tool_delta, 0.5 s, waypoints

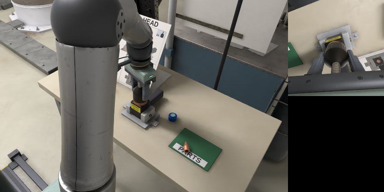R -12 556 618, 0 100 0, -61 0 79, 51. Camera 674, 0 68 73, 100 0 0

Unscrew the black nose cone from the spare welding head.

R500500500500500507510
